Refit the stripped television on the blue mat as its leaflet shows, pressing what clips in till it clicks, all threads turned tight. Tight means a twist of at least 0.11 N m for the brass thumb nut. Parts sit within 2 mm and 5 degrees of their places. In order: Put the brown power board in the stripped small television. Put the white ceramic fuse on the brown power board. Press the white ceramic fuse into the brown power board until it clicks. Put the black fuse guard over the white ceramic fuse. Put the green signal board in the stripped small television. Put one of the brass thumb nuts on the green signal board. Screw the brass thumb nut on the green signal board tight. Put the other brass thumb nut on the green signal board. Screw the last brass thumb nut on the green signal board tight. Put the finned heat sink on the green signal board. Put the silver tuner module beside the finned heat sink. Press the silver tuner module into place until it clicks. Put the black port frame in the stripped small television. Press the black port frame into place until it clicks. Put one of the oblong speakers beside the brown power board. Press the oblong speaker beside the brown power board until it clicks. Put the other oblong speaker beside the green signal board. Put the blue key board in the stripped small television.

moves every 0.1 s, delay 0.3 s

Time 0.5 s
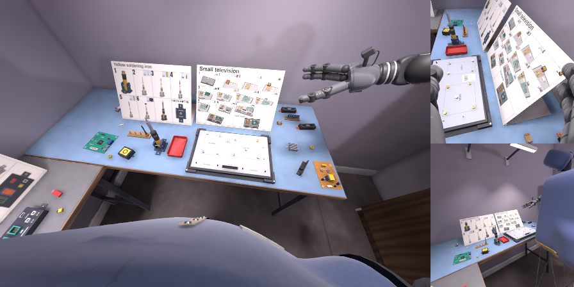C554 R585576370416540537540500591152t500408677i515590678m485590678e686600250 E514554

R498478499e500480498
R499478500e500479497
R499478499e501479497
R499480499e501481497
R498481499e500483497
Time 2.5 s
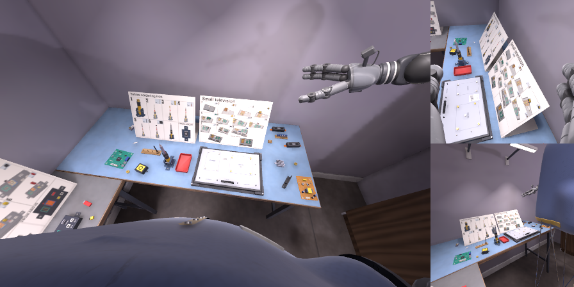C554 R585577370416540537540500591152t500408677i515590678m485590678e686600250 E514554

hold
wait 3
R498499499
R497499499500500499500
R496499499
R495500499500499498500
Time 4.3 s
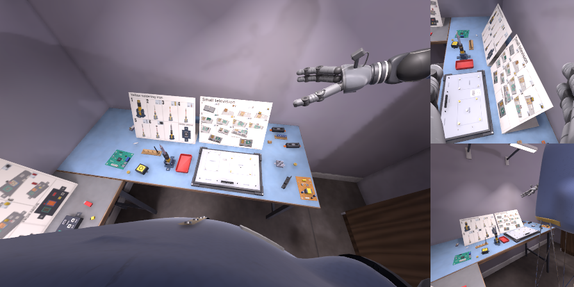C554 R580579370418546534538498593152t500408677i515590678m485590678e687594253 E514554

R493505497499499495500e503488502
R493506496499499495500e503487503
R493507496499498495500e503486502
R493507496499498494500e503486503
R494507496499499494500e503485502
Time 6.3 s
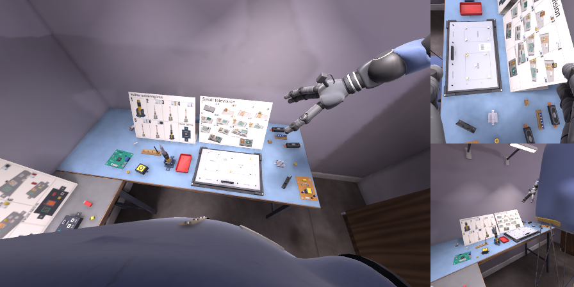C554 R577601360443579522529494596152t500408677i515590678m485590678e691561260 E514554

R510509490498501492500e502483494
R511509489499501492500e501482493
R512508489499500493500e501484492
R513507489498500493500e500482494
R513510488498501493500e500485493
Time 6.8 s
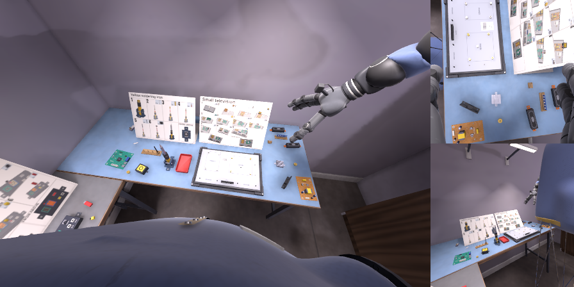C554 R583607355455587520528493596152t500408677i515590678m485590678e692549259 E514554

R514507489498501493500e501484492
R515507488498501493500e502487491
R515507488498501493500e502487491
R515506488499501493500e501485490
R515506487499501494500e501488488
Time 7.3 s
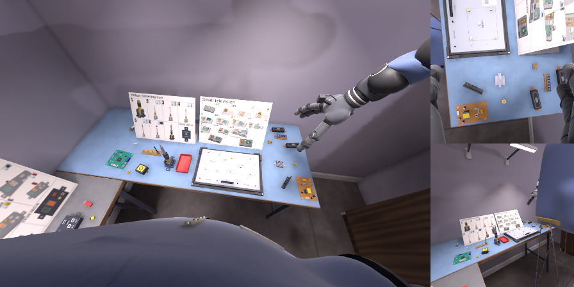C554 R591614349466593517529492596152t500408677i515590678m485590678e693541255 E514554

R515505487498502494500e501489490
R515505487498502494500e500488491
R514505487498501494500e501489490
R514504487498501494500e502490489
R514503487498501495500e501491489
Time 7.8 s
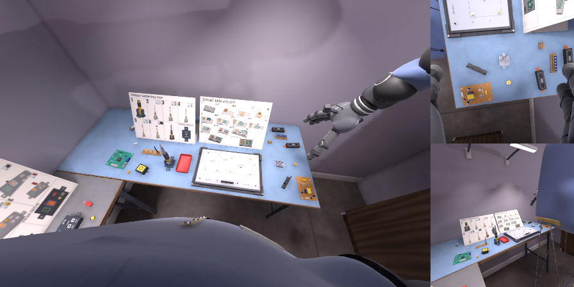C554 R601618342477596516530492595152t500408677i515590678m485590678e693534250 E514554

R514503487499502495500e501491487
R514504487499502495500e500492489
R513503487498501495500e501493490
R512502488498501496500e500495491
R511503488499501496500e500494489
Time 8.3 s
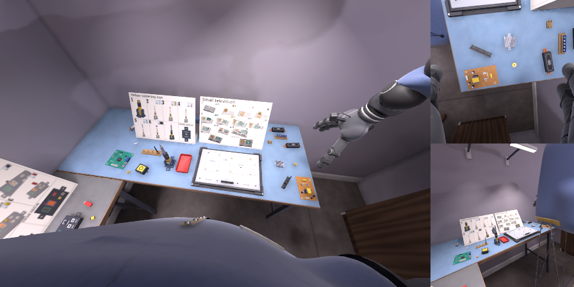C554 R610621335487598513532491594152t500408677i515590678m485590678e693527245 E514554

R511502488499501496500e500493489
R510501488498502496500e501495491
R510502489498502496500e502497491
R509502489499501497500e500497490
R508501490499501497500e501497490
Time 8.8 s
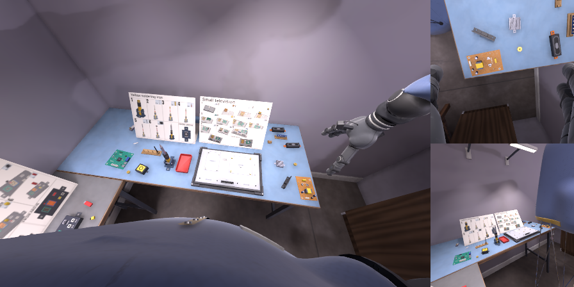C554 R618624329494599511534491594152t500408677i515590678m485590678e693522240 E514554

R507501490499501497500e501498491
R507501490499501498500e500500491
R506500491499501498500e501499490
R505500492499501498500e500499493
R505500493499501498500e500500494
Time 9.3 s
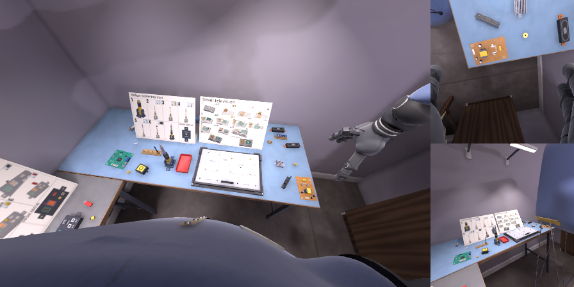C554 R624626323500600509536492593152t500408677i515590678m485590678e693520236 E514554

R504500494499500498500e501501494
R503500494500500498500e501501493
R503500494e500501492
R502500495499501499500
R501499496
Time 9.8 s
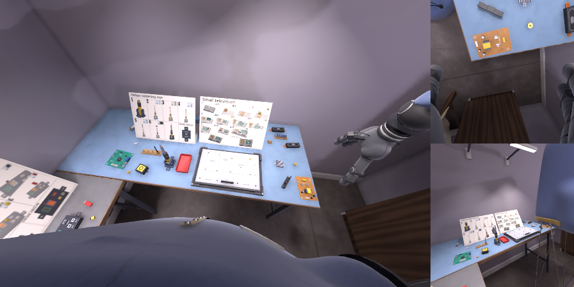C554 R627627319503600507537492593152t500408677i515590678m485590678e692518234 E514554

R500499497
R500499497500500499500
hold
hold
hold
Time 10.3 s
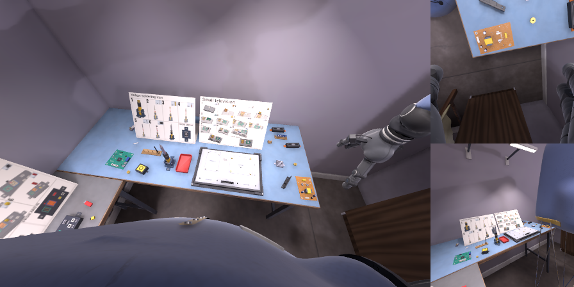C554 R629627317504600507537492592152t500408677i515590678m485590678e692518232 E514554

hold
hold
R498498499
R497497499
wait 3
R499514496500498500500t500507500i500493500m500493500
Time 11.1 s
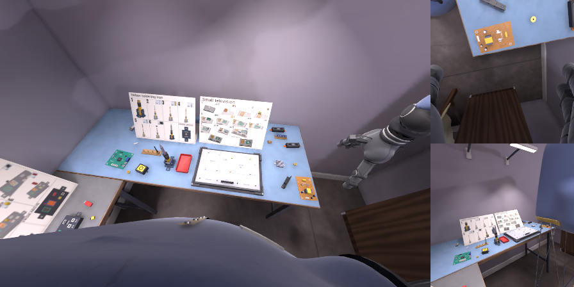C554 R629627316505600507537492592152t500408677i515590678m485590678e692517232 E514554

R498532494499496500500t500512500i500488500m500488500e504515501
R498546493498494501500t500511500i500489500m500489500e503517506
R498555493498492501500t500509499i500490499m500490499e504522508
R499561493498490502500t500507500i500489500m500489500e504525509
R498563492498488502500t500506500i500489500m500489500e503526512
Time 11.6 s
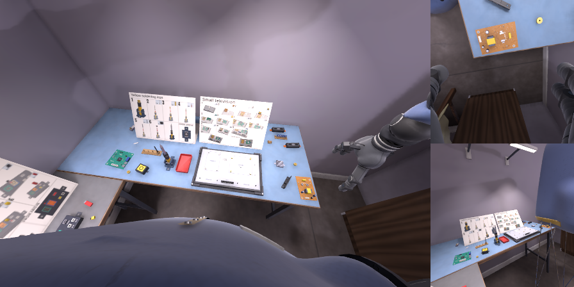C554 R629637315505600505533493594140t500418677i515580679m485580679e693520234 E514554

R498560493499489502500t500506500i500488500m500488500e501525514
R499556494499491502500t500507500i500489500m500489500e501525513
R499546496500495502500t500507500i500489500m500489500e501520510
R499535498501498501500t500508500i500488500m500488500e501515507
R499518499501499500500t500509500i500488500m500488500e501511502
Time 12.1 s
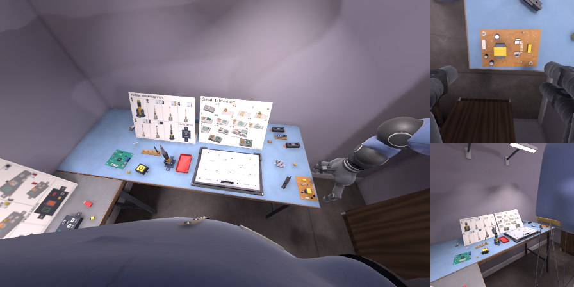C554 R628671311501600500515500599112t500429677i515564678m485564678e693530245 E514554

Rt500509500i500488500m500488500
Rt500509500i500488500m500488500
Rt500509500i500488500m500488500
Rt500509500i500488500m500488500
Rt500511500i500488500m500488500
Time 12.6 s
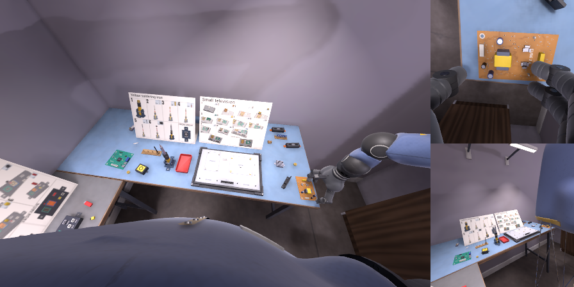C554 R628684310500600500511500599082t500442677i515546678m485546678e693536250 E514554

R499499501t500512500i500489500m500489500
Rt500512500i500494500m500494500
Rt500513500i500496500m500496500
Rt500513500
Rt500506498i500494498m500494498
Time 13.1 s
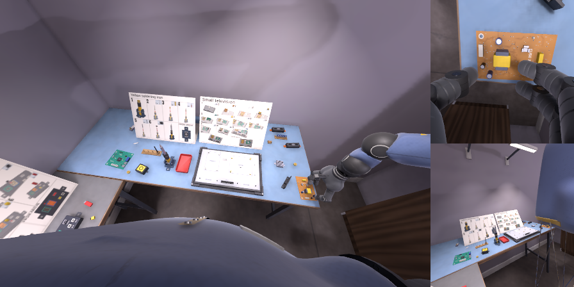C554 R629684311500600500511500599049t500458677i515528678m485528678e693536250 E514554

Rt500503500i500499500m500499500
R495500500500499500500t500502500i500501500m500501500e501505499
R489504500e501512502
R489510500500499500500e501520502
R494514500e502523498
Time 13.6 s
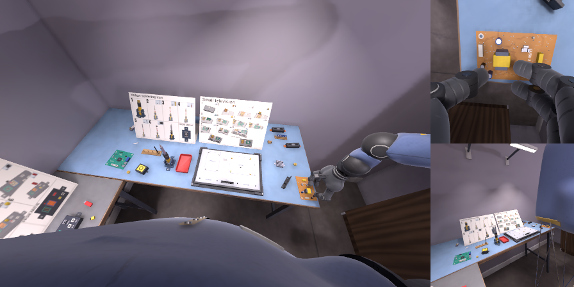C554 R628685311500600500511500599032t500470676i515524678m485524678e693537250 E514554

R498514499e503520493
R499511499e502517495
R499507499e501510496
Re501504496
hold
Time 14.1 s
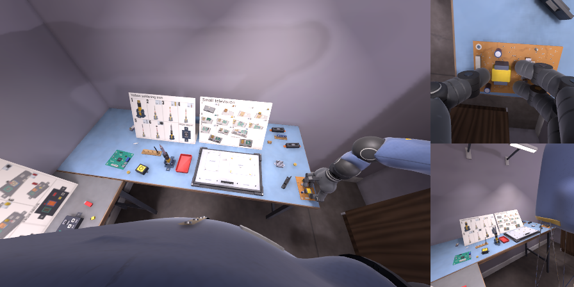C554 R625692311500600500510500600032t500472677i515526678m485526678e693546252 E514554

hold
hold
hold
R499499499
hold
hold
